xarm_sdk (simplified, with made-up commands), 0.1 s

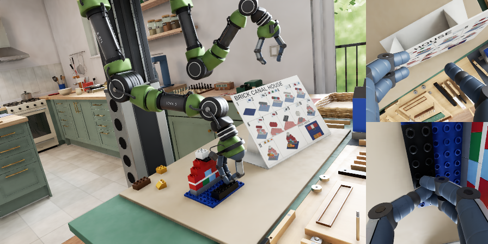R 487 -122 54, -20 2 -98, -98 8 20, 0, tips 0 -2 142, 12 0 144, -12 2 144. L 438 319 377, 0 0 -100, 69 72 0, 46, tips 0 32 146, 12 -30 146, -12 -31 147. Base. Camera 967 -732 467, -71 66 -25, 71 69 -17
right.set_servo_cartesian([486.7, -122.1, 54.0, 168.4, 0.0, -94.7])
right.set_gripper_position(0)
right.move_thumb(0.0, -1.8, 141.6)
right.move_index(11.5, -0.3, 144.2)
right.move_middle(-11.5, 1.9, 144.1)
left.set_servo_cartesian([437.8, 319.4, 376.7, -179.9, -0.1, 136.0])
left.set_gripper_position(307)
left.move_thumb(0.0, 32.0, 145.7)
left.move_index(11.5, -30.4, 146.3)
left.move_middle(-11.5, -30.8, 146.7)
base.move(0.0, 0.0, 0.0)

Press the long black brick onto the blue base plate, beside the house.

right.set_servo_cartesian([486.2, -129.2, 60.9, 168.2, 0.0, -94.7])
right.set_gripper_position(1)
right.move_thumb(0.0, 11.7, 133.6)
right.move_index(11.5, -12.5, 137.9)
right.move_middle(-11.5, -9.3, 138.6)
left.set_servo_cartesian([439.4, 319.2, 375.9, -179.9, -0.1, 136.0])
left.move_middle(-11.5, -31.1, 146.6)
base.move(0.2, 0.1, 0.0)
